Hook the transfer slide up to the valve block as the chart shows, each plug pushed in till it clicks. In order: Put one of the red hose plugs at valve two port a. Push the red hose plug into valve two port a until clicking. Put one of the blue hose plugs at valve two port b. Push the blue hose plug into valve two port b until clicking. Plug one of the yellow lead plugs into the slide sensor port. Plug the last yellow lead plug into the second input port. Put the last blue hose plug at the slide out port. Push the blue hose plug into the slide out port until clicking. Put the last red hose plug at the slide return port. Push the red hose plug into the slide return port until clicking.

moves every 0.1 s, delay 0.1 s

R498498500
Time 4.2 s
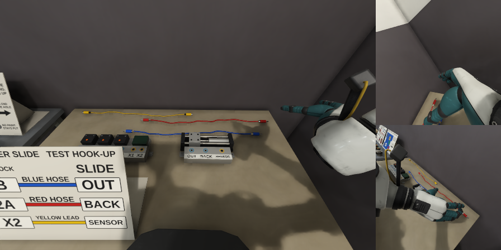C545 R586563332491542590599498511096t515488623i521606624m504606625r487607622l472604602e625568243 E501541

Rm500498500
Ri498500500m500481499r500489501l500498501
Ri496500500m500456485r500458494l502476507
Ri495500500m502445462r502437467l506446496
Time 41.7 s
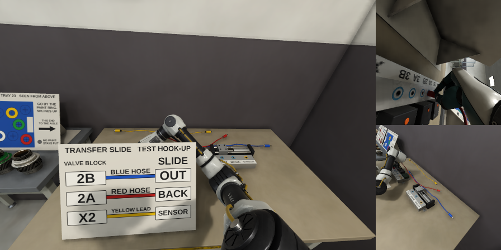C533 R452623373439574528457499410000t511543623i516554626m506544568r490541561l479540555e539608327 E450530

R493490500t505509497i503484494m500500498r500501498l500501499
R494489500t504511496i502484493l500501499
Rt502512496i500483493l500501499
R497497500t502508497i501488495m500501499
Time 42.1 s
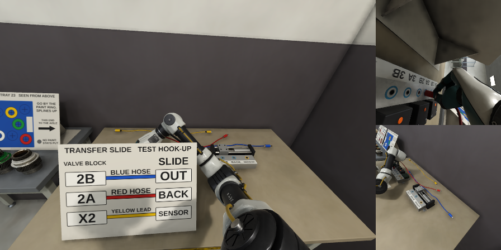C533 R451620372440575528456499410000t514542623i518551625m506544566r490542559l479541554e538608327 E450530

R498500499t501503499i498494498m500501500
Ri494496498m500500502r500500501l500499501
Rr500499502l500499502
Ri500493497m500499502
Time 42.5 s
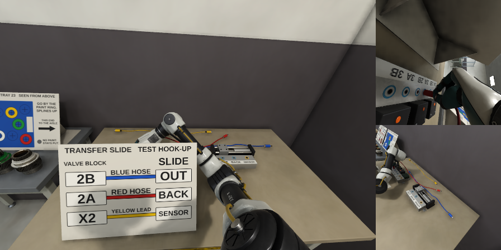C533 R451620372440575528456499410000t514542623i518551626m506544566r490542559l478541553e538608327 E450530

hold
Ri501494498m500500501r500500501
Rt502500500i500498499m500500502r500500502l501500501
R498499500t501493501i498507500m500500504l500500502
Rt501489501i498512500m500500505r500500502
Rt501490501i498513500r500500502l500500502
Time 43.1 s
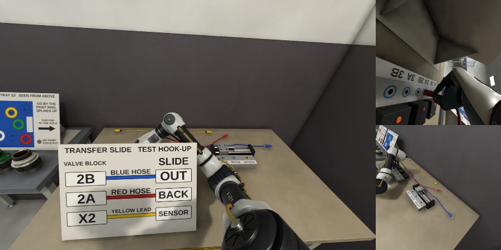C533 R451620372440575528456499410000t515535624i516557625m506544572r490541563l478540557e538608326 E450530

Ri498511500
Ri499504500r500500502
Ri500500501l500500501
Ri500498500
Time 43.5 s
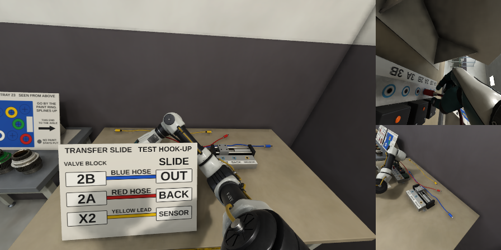C533 R451620372440574528456499410010t515529624i515566625m506544574r490541565l478540558e538608326 E450530

R501497498r500499501l500499501
R503495497
R507491495
R511488493
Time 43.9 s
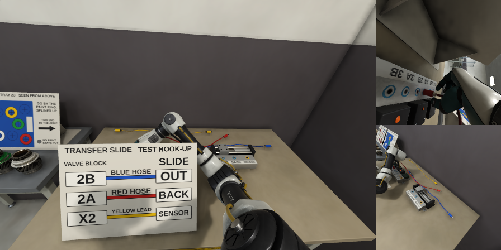C533 R452620372440574528456499410010t515529624i515564625m506544574r490540566l478539559e539608326 E450530

R514485492
R514485492
R509489494
R504495496
